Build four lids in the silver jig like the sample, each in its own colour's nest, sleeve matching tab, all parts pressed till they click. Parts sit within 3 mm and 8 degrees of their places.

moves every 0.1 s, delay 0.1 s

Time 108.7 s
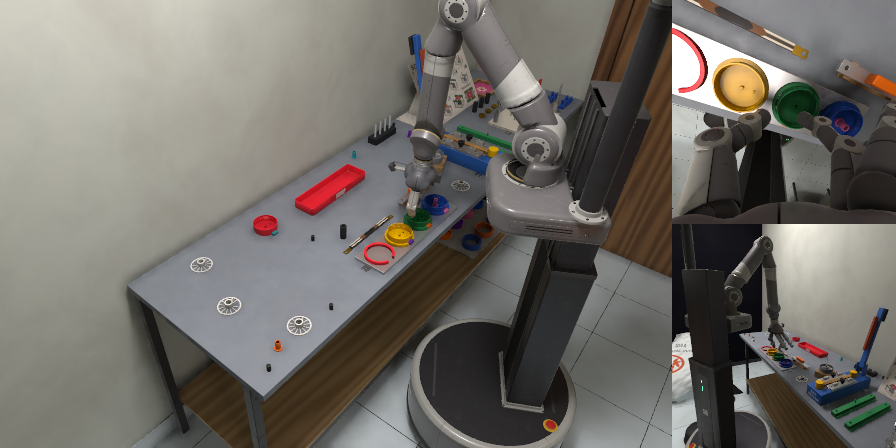C539 R556763594497599511535491593036t500470676i530625657m500529678r470623658e568598569

R463500454500498502500
R463501454500498502500
R463501454501497502500
R463500454501498502500
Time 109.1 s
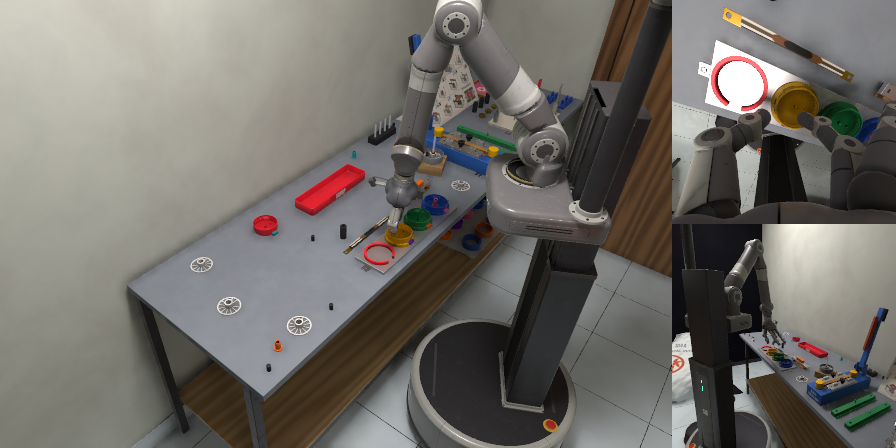C539 R541763575495599511533491594036t500470676i530625657m500529678r470623658e564599554

R463500454500498502500e496507465
R463500455500498503500e497508468
R462500456500498503500e498509466
R463500455501498502500e498511466
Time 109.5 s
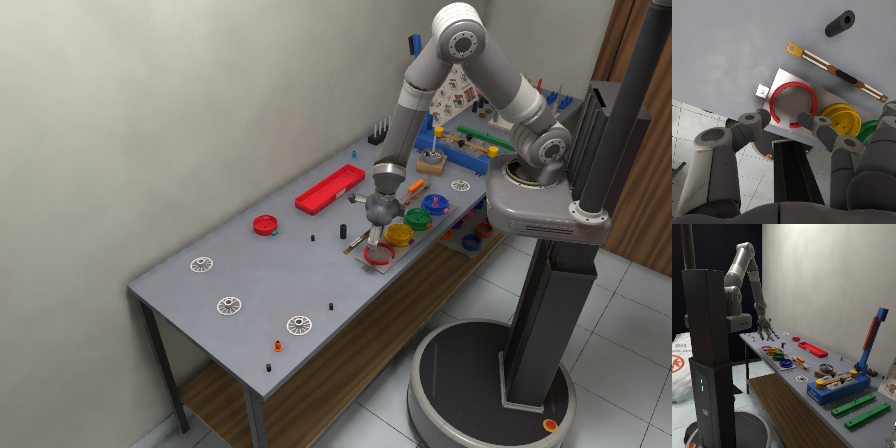C539 R523763552491599512530491595036t500470676i530625657m500529678r470623658e562603531

R462500454501498502500e498513467
R462500455500498502500e498514468
R463500455500497502500e498515470
R463500454500497503500e498517472
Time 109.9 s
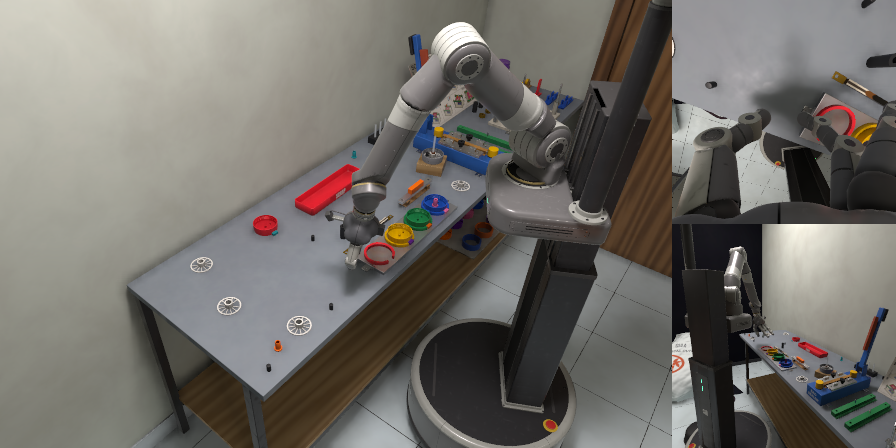C539 R506763532489599513528491596036t500470676i530625657m500529678r470623658e561610517

R463501454500498503500e497519474
R463501455501498503500e496521475
R463500455e496522476
R463500455500498502500
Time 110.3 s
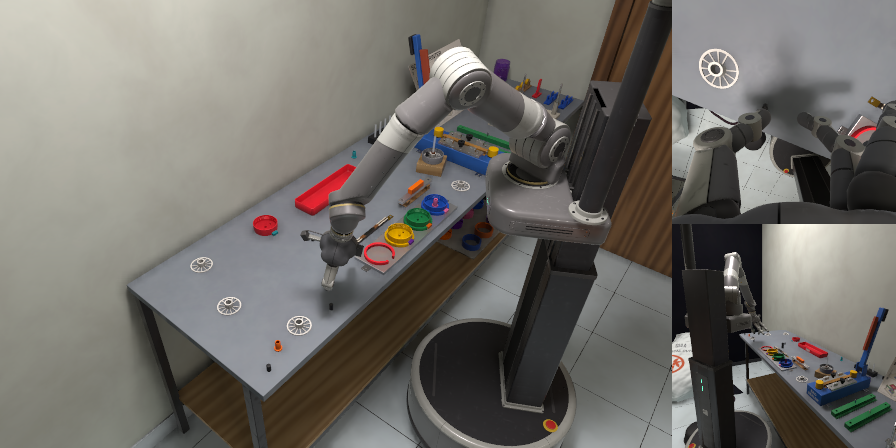C539 R489764511485598514525490596036t500470676i530625657m500529678r470623658e560619505

R463500455500498503500
R463500455500498503500
R463501454500498503500
R463504456500498503500
